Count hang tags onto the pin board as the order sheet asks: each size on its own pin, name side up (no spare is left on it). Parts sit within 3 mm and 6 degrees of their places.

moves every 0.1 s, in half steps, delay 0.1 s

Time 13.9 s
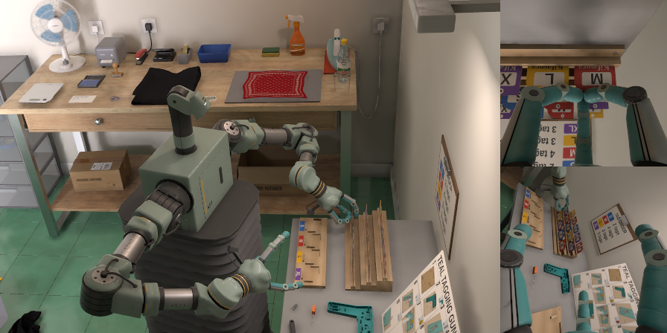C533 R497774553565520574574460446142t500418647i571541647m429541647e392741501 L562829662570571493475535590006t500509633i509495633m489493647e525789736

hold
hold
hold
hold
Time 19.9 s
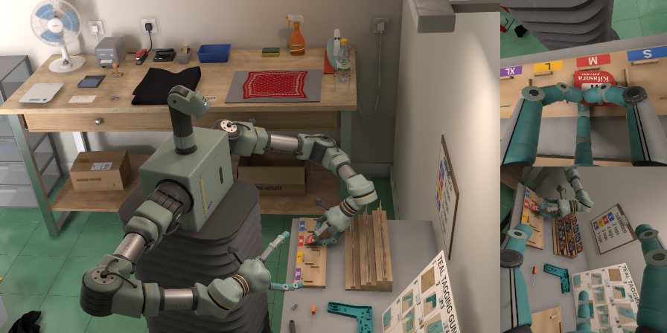C533 R497774553565520574574460446142t500418647i571541647m429541647e392741501 L529834642435576497479485597003t500509633i509495633m492495645e539785708

hold
Lm499499501
hold
hold
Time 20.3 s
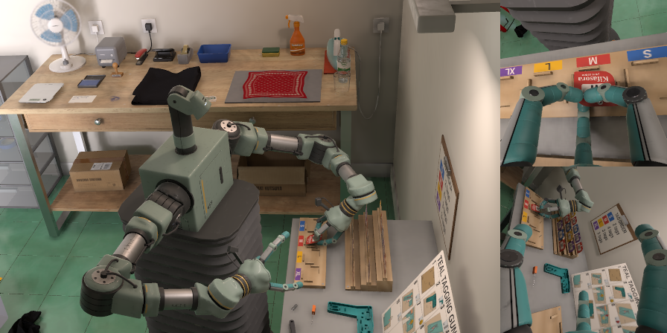C533 R497774553565520574574460446142t500418647i571541647m429541647e392741501 L529834642435576497479485597004t500509633i509495633m491494646e539785708

hold
hold
L495498497
L493498493
L491498485
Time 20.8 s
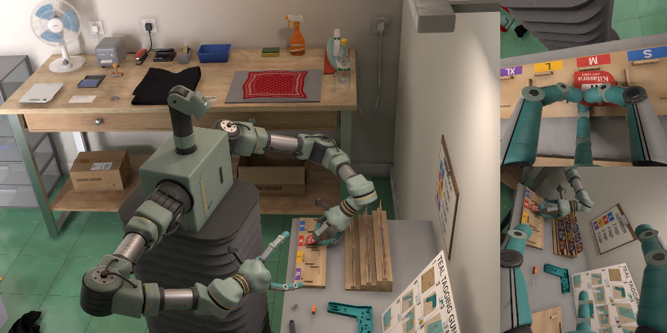C533 R497774553565520574574460446142t500418647i571541647m429541647e392741501 L529834642435576497479485597004t500509633i509495633m490494646e539785708

L492498481
L498496480
L507494482
L521488490499498496500
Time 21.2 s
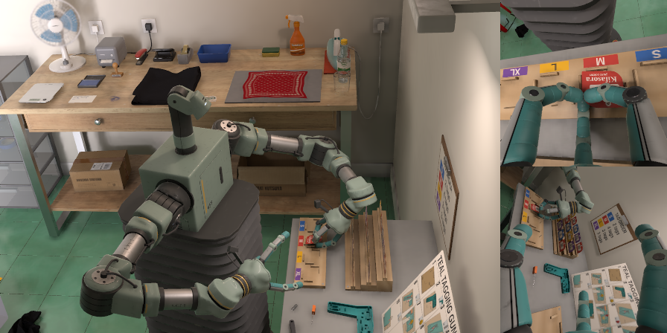C533 R497774553565520574574460446142t500418647i571541647m429541647e392741501 L528834639435576497479485597004t500509633i509495633m490494646e540785706

L532478498500498488500
L542468508498496468500
L548458515498494445500
L545454522497490429500e500464553
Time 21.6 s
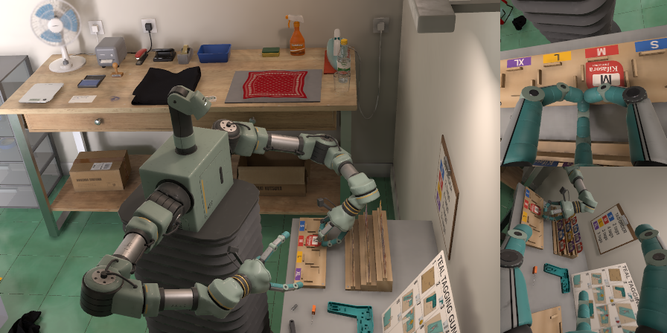C533 R497774553565520574574460446142t500418647i571541647m429541647e392741501 L534832638442582496476487596004t500509633i509495633m490494646e541782705

L541454525495488420500e495470558
L537458526495488418500e492476554
L535460526494490416500e491478551
L535464524494490416500e493480536
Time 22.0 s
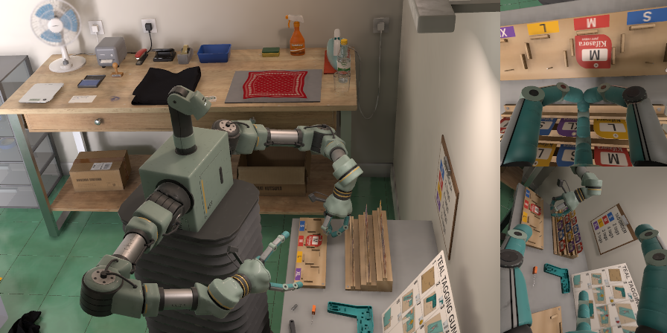C533 R497774553565520574574460446142t500418647i571541647m429541647e392741501 L541826642481598493469501595004t500509633i509495633m490494646e540777714

L537466522494490416500e493488528
L538470519494488416500e493500518
L543476514495488418500
L548488507495488418500m499500500
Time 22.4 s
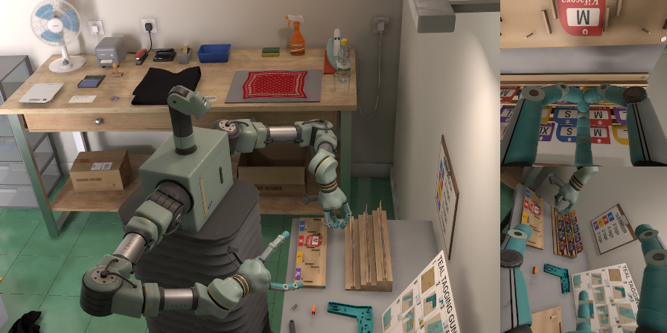C533 R497774553565520574574460446142t500418647i571541647m429541647e392741501 L549821645526596491467517593004t500509633i509495633m490494646e539775719

L551500501495490420500
L542520496495492432500
L530536496496494446500
L516544499498496466500
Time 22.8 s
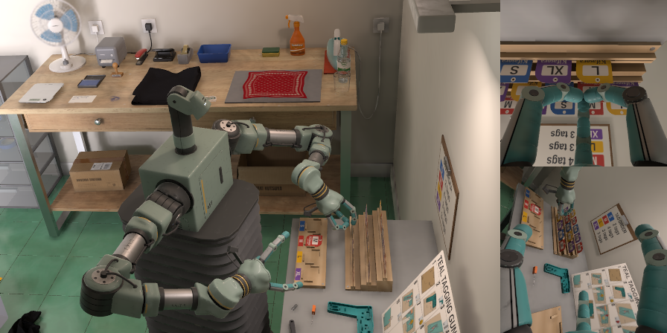C533 R497774553565520574574460446142t500418647i571541647m429541647e392741501 L557822645562578492472532591005t500509633i509495633m490494646e538780718

L506546501
L500540502
L498534502
L498522502
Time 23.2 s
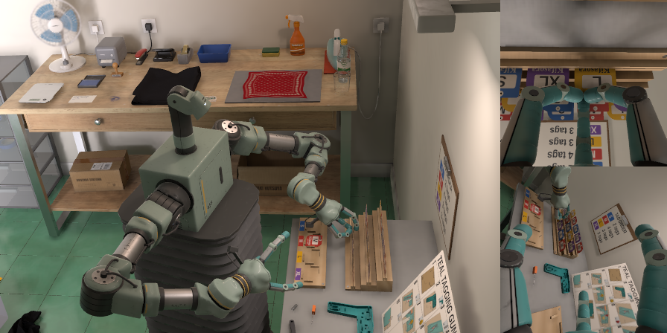C533 R497774553565520574574460446142t500418647i571541647m429541647e392741501 L559829645570571492475535590005t500509633i509495633m490494647e535788718

L498512502
hold
hold
hold
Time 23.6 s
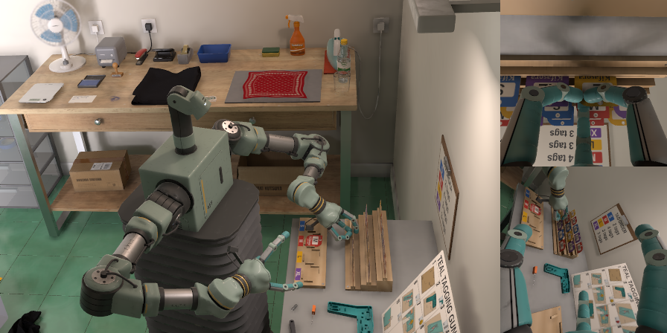C533 R497774553565520574574460446142t500418647i571541647m429541647e392741501 L559831645570571492475535590005t500509633i509495633m490494647e534790718

hold
Lm503502499
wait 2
Lm503502499
hold
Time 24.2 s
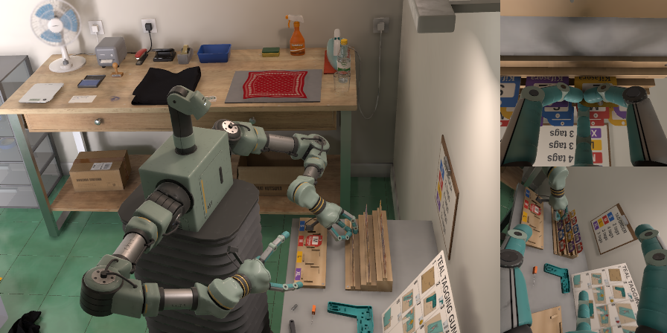C533 R497774553565520574574460446142t500418647i571541647m429541647e392741501 L559831645570571492475535590002t500509633i509495633m493496646e534790718

Lm503502499
Lm503502498
Lm504502498
hold
Lm504501498
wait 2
L498488502m504501498
L498480502
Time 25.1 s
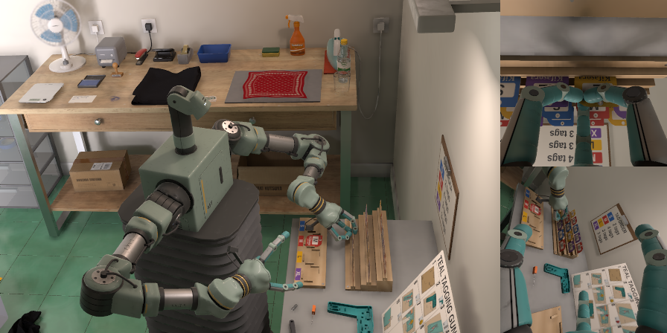C533 R497774553565520574574460446142t500418647i571541647m429541647e392741501 L559831645570571492475535590001t500509633i509495633m494496645e534790718

L498466502
L496458501500500502500
L486454492500502512500
L472456481501504528500
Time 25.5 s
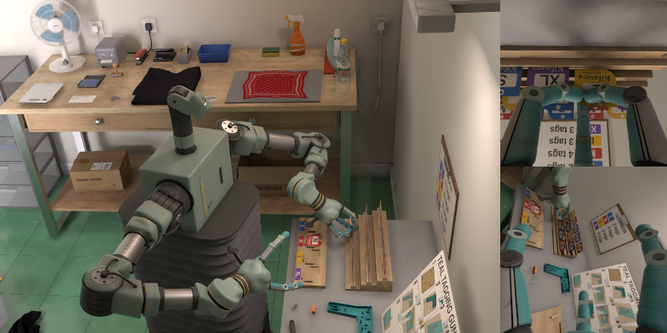C533 R497774553565520574574460446142t500418647i571541647m429541647e392741501 L559827645570571492475535590001t500509632i509496633m494496645e535788718

L458466469501506549500
L446476461502510565500
L441484458502510575500
L441490458501512579500
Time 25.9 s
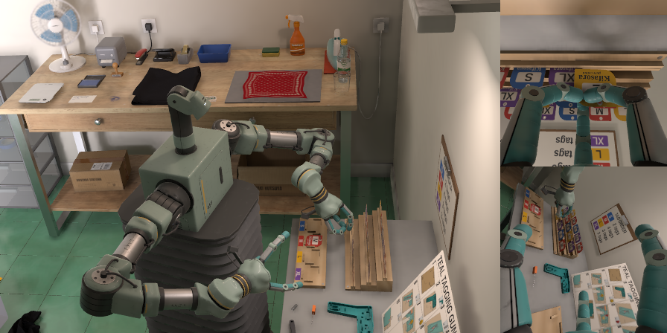C533 R497774553565520574574460446142t500418647i571541647m429541647e392741501 L551822639545589491469525592001t500509632i509496633m494496645e540779713

L443494458501512581500
L446496459501512581500
L447498459501512583500e509504460
L447504459501512583500
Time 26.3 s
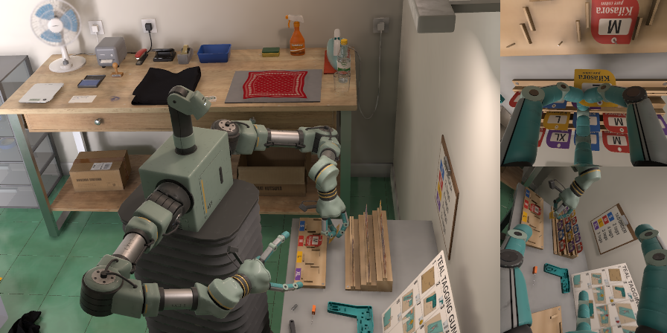C533 R497774553565520574574460446142t500418647i571541647m429541647e392741501 L543823633509599490467512594001t500509632i509496633m494496645e542776709

L447508459501512583500
L446514459501512581500
L446524459500512577500
L448534461500510573500
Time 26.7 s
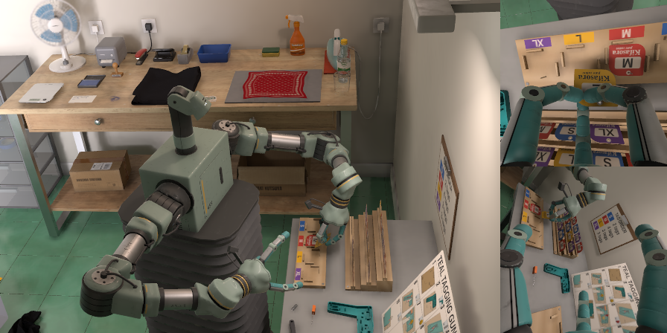C533 R497774553565520574574460446142t500418647i571541647m429541647e392741501 L534824627465593492471497596001t500509632i509496633m494496645e543778702

L460540471499508557500
L472538481500506541500
L484528491m503503498
Lm503504498
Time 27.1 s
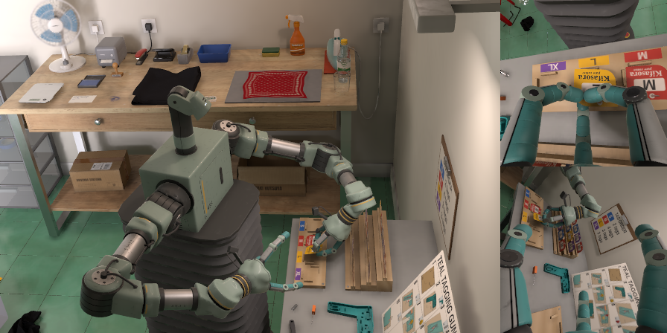C533 R497774553565520574574460446142t500418647i571541647m429541647e392741501 L527830622438579494478489597001t500509632i509496633m494496645e542784693

L496506503499500504500
Lm503504498
Lm503504498
hold
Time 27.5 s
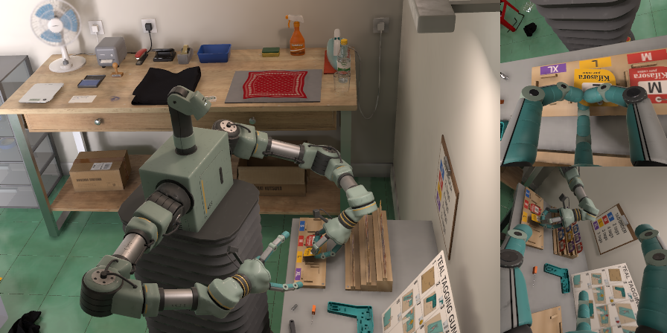C533 R497774553565520574574460446142t500418647i571541647m429541647e392741501 L526831622436577494478489597001t500509633i509496633m494497645e541786692

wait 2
L500498502506500499500
L500500502510500500500
L500502500510500500500
L500504500
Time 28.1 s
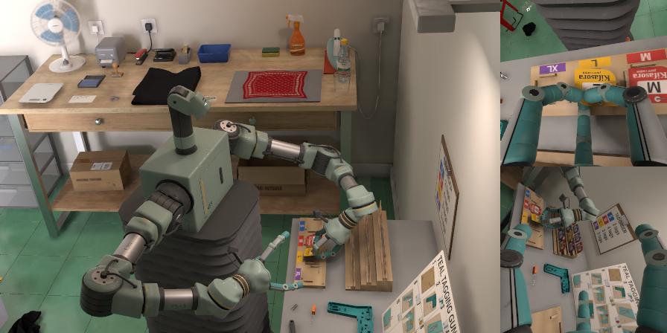C533 R497774553565520574574460446142t500418647i571541647m429541647e392741501 L526831622436577496478487597001t500509633i509496633m494497645e541785691

L498506500
L498508502
L499510504
L499510504
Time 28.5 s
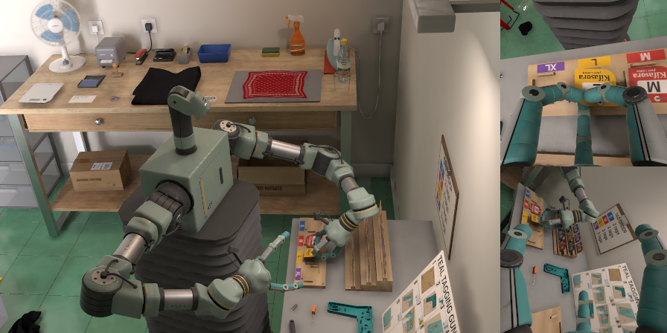C533 R497774553565520574574460446142t500418647i571541647m429541647e392741501 L527833622436577498478484596001t500509633i509496633m494497645e541785690

L498508502
hold
hold
hold
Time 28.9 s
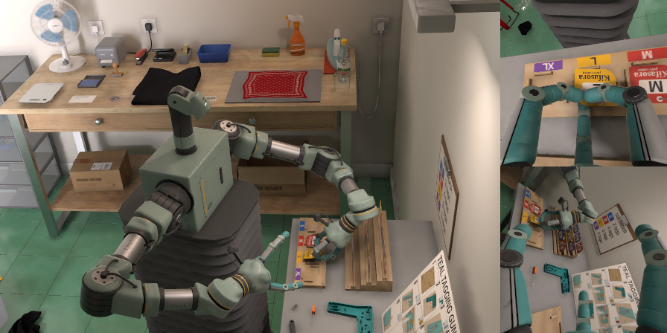C533 R497774553565520574574460446142t500418647i571541647m429541647e392741501 L527834622436577498478484596001t500509633i509496633m494497645e541786690

hold
Lm498499500
hold
hold
Lm498499500
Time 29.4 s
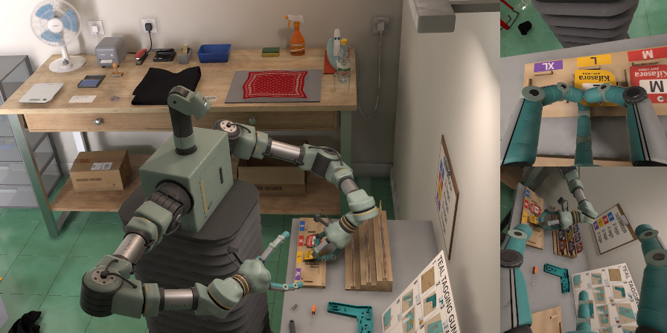C533 R497774553565520574574460446142t500418647i571541647m429541647e392741501 L527834622436577498478484596002t500509633i509496633m493496646e541786690

hold
hold
Lm499499501
hold
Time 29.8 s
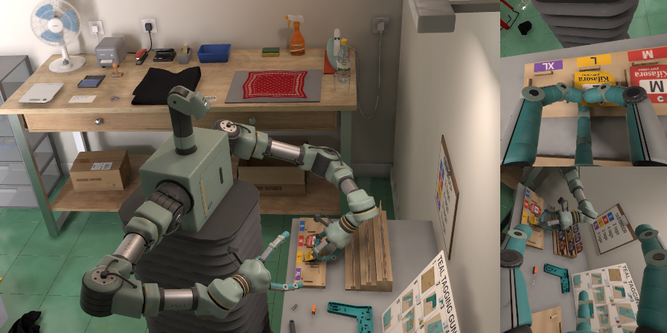C533 R497774553565520574574460446142t500418647i571541647m429541647e392741501 L527834622436577498478484596003t500509633i508495633m491495646e541786690

hold
hold
hold
L496498499e497508493
L493498493
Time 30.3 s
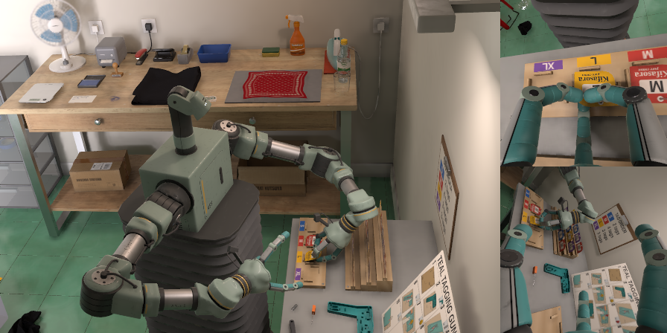C533 R497774553565520574574460446142t500418647i571541647m429541647e392741501 L527834622436577498478484596004t500509633i508495633m490495647e541786689

L489498486
L492496481
L498496480
L507494482
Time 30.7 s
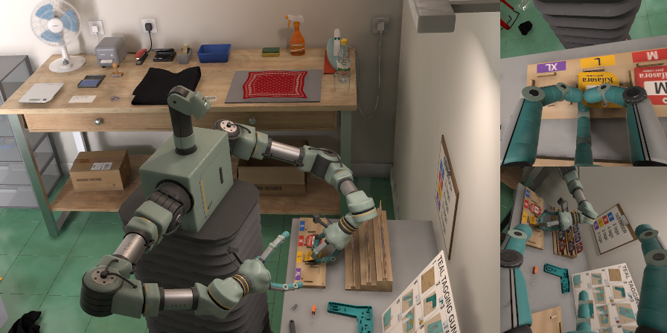C533 R497774553565520574574460446142t500418647i571541647m429541647e392741501 L526834620436577498478484596004t500509633i508495633m490495647e541787688

L521488492499500496500
L533478500500498488500
L543466512498496468500
L547458524496494446500
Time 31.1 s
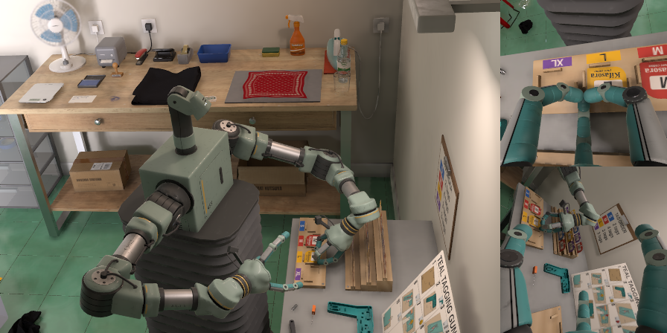C533 R497774553565520574574460446142t500418647i571541647m429541647e392741501 L528833617437578498478485596004t500509633i508495633m490495647e541786685

L546454530495492430500e513462557
L543456533495490421500e509464559
L537458534495490418500e506468554
L535460532494488416500
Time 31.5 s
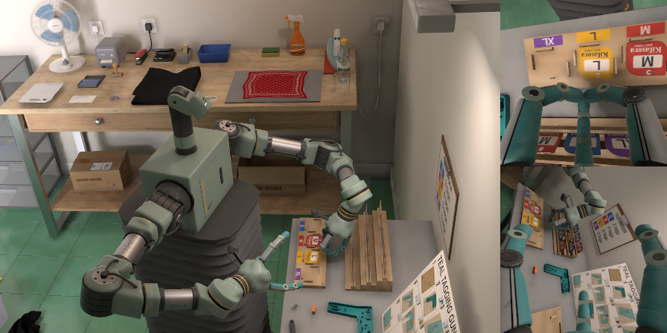C533 R497774553565520574574460446142t500418647i571541647m429541647e392741501 L536828621465593495471494596004t500509633i508495633m490495647e543780693

L535464532494490416500
L536466530494490416500
L540472527495490418500
L545476522495490418500e501494504
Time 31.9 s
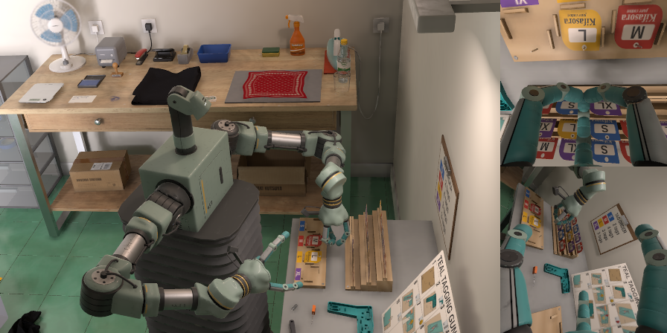C533 R497774553565520574574460446142t500418647i571541647m429541647e392741501 L543823626510599492467511594004t500509633i508495633m490495647e544774700

L549488513495490418500e498514490
L554500504495490420500e494536479
L545520500495492432500e490550479
L530536498494494448500
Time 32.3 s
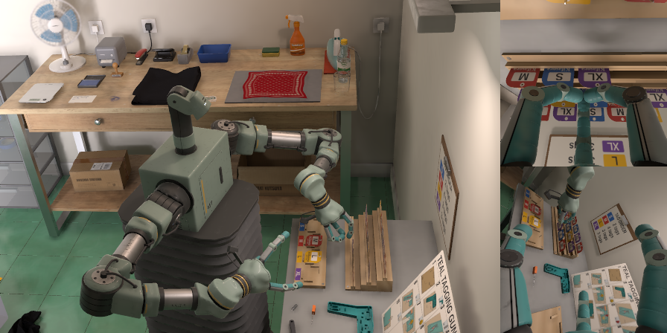C533 R497774553565520574574460446142t500418647i571541647m429541647e392741501 L553821628556583492471529591004t500509633i508495633m490495646e543777699

L516544499496496468500
L504546501
L500540502
L499534504
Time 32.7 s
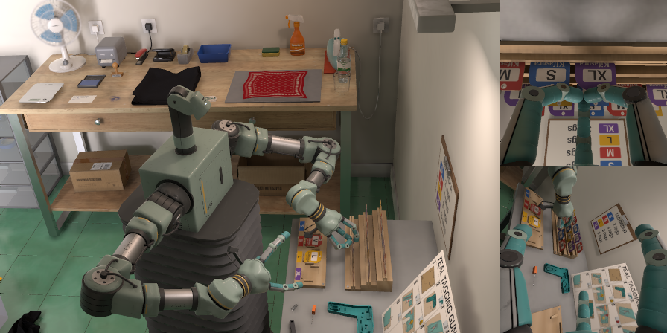C533 R497774553565520574574460446142t500418647i571541647m429541647e392741501 L557827628570571492474535590004t500509633i508495633m490495646e541784698

L498522502500500498500
hold
hold
hold
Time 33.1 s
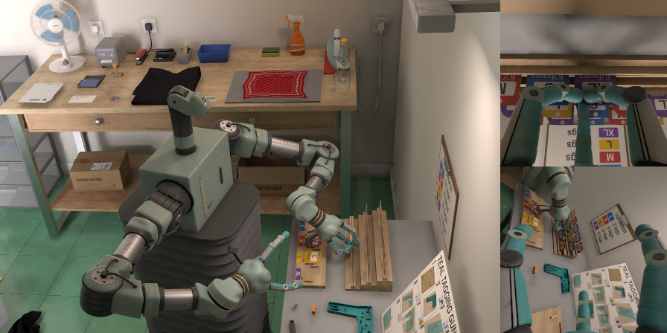C533 R497774553565520574574460446142t500418647i571541647m429541647e392741501 L557831628570571492475535590004t500509633i508495633m490495646e540786698

hold
Lm503502499
hold
Lm503502499
